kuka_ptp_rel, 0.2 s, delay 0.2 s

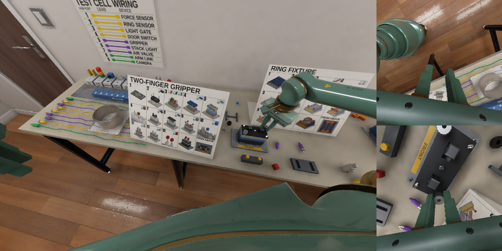R joints 55 84 -65 112 -127 93 -106, 367 -444 99, 0 0 -100, 96 29 0, 17. L joints 92 73 -62 137 160 -137 52, 304 295 296, 0 0 -100, 91 40 0, 25. Torso joints 373. Base. Camera 126 -19 552, 59 -15 -80, -25 -97 0

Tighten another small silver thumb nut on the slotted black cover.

R: PTP_REL {A1 -0.58, A2 0.00, A3 0.80, A4 0.00, A5 -0.04, A6 0.35, A7 10.93}
R: GRIP(0.0)
